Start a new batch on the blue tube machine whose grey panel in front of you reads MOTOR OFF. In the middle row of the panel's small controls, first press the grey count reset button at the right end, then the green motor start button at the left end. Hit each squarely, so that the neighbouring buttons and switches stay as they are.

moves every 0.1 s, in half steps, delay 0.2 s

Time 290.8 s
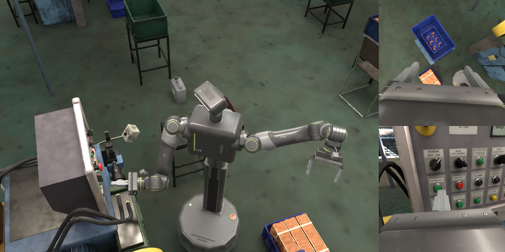C548 R404876497402486489489500599000e458943546 L651834477484590460406499535110e668836551

R463500492
R463500492
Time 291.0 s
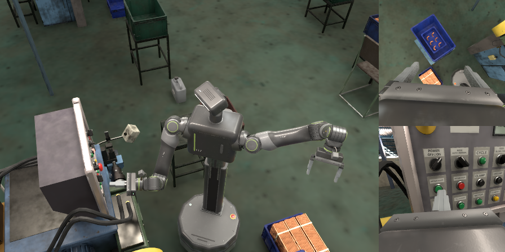C548 R400876496402486489489500599000e455942547 L651834477484590460406499535110e668836551

R466500494499500497500
R471500495
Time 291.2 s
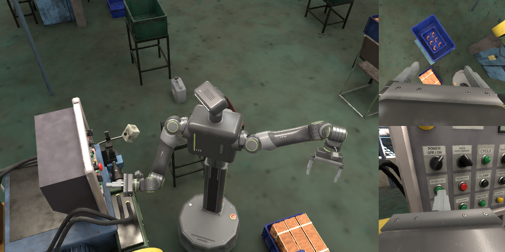C548 R396877495402486490489500599000e451941547 L651833477484590460406499535110e668836551

R475498495
R477498496
